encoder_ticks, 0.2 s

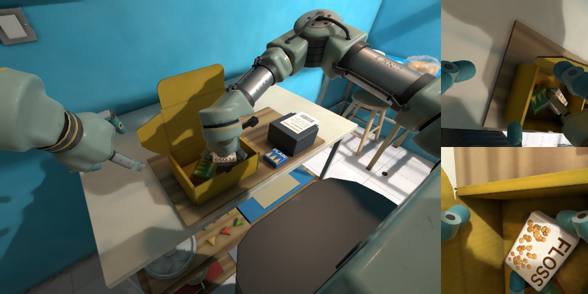R joints 104 7 -111 110 -145 115 102, 500 -53 70, 46 -35 -82, -66 49 -57, 92, tips 0 -56 147, 43 29 147, -44 29 147. L joints 96 62 -74 124 -120 90 4, 492 221 208, 47 -33 -82, 67 -47 57, 86, tips 0 51 147, 44 -25 147, -44 -25 147. Torso joints 288. Base. Camera 110 213 503, 62 -40 -67, -56 -83 -3
3228,2127,785,3298,398,3358,3204,92,0,-56,147,43,29,147,-44,29,147,3137,2750,1209,3464,687,3069,2091,86,0,51,147,44,-25,147,-44,-25,147,288,0,0,2048

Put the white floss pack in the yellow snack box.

3240,2126,792,3300,409,3365,3198,94,0,-57,147,45,30,147,-46,31,147,3137,2751,1209,3464,687,3069,2091,86,0,50,147,45,-26,147,-44,-25,147,288,0,0,2048
